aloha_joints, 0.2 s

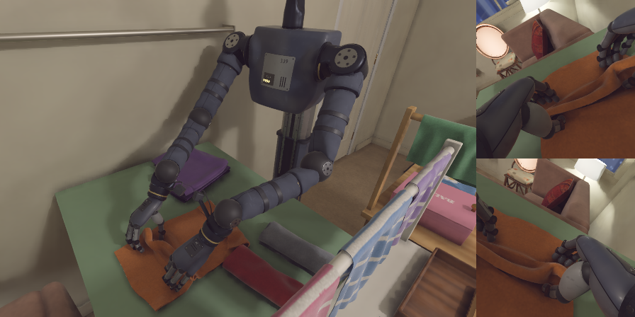R joints 40 3 -42 53 9 -46 50, 683 -35 819, 8 23 -97, 99 -12 5, 49, tips 15 15 124, 21 79 126, 4 79 125, -12 79 122, -28 81 110. L joints 36 9 -28 57 29 -46 13, 676 107 819, 1 -25 -97, -99 12 -4, 34, tips 17 -32 122, 20 -76 125, 4 -85 125, -12 -88 122, -27 -89 109. Torso joints 789. Base. Camera 909 486 1441, -66 -54 -53, -65 76 3
[0.626, 0.161, -0.492, 0.996, 0.503, -0.801, 0.225, 0.35, 0.017, -0.032, 0.122, 0.020, -0.076, 0.125, 0.004, -0.085, 0.125, -0.012, -0.088, 0.122, -0.027, -0.089, 0.109, 0.701, 0.054, -0.735, 0.928, 0.151, -0.805, 0.875, 0.51, 0.015, 0.015, 0.124, 0.021, 0.079, 0.126, 0.004, 0.079, 0.125, -0.012, 0.079, 0.122, -0.028, 0.081, 0.110, 0.789, 0.000, 0.000, 0.000]

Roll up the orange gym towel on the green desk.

[0.628, 0.160, -0.491, 0.987, 0.507, -0.795, 0.220, 0.27, 0.016, -0.031, 0.122, 0.020, -0.073, 0.124, 0.004, -0.078, 0.125, -0.012, -0.080, 0.122, -0.028, -0.084, 0.110, 0.698, 0.054, -0.734, 0.930, 0.151, -0.805, 0.876, 0.56, 0.015, 0.012, 0.125, 0.021, 0.080, 0.125, 0.003, 0.081, 0.126, -0.013, 0.084, 0.122, -0.028, 0.082, 0.110, 0.789, 0.000, 0.000, 0.000]
